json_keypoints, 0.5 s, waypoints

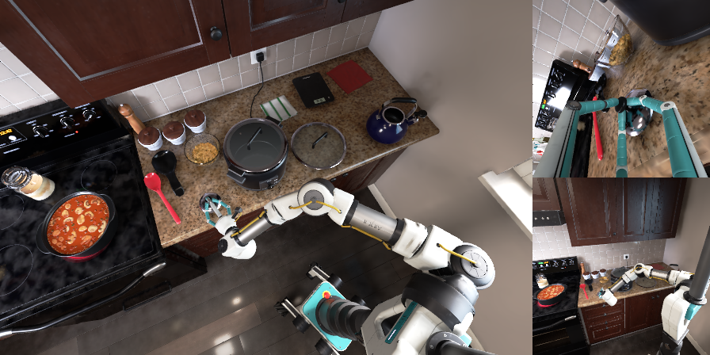R 767 94 42, 93 -13 -34, -34 4 -94, 14, tips 0 -12 199, 12 8 199, -11 8 199. Base. Camera 313 172 1099, 30 -28 -91, -71 -70 -2
{"arm": {"points": [655.8, 109.2, 83.1, 773.3, 93.2, 58.0, 761.7, 94.8, 25.9], "thumb": [0.0, -11.9, 198.9], "index": [12.2, 8.4, 198.6], "middle": [-10.9, 8.1, 198.7]}, "base": [0.0, 0.0, 0.000]}

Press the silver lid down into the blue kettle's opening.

{"arm": {"points": [645.7, 92.2, 235.1, 761.4, 74.9, 206.3, 755.1, 75.9, 187.4], "thumb": [0.0, 1.3, 194.3], "index": [-1.9, -2.5, 192.6], "middle": [3.6, -2.5, 192.6]}}
